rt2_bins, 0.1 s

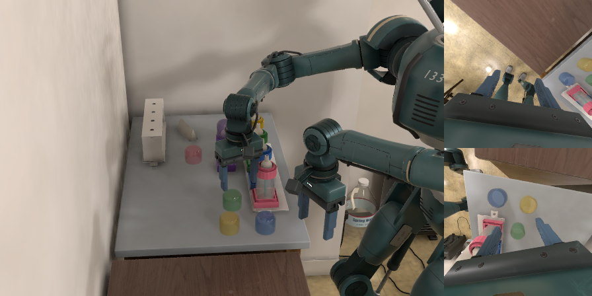R 518 -100 132, -1 0 -100, 98 18 -1, 72. L 436 183 192, 0 0 -100, 26 -96 0, 72. Base. Camera 893 1082 962, -23 -83 -51, -96 27 0

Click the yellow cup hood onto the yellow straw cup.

0 136 133 114 128 128 128 87 128 128 128 128 128 128 87 128 128 128
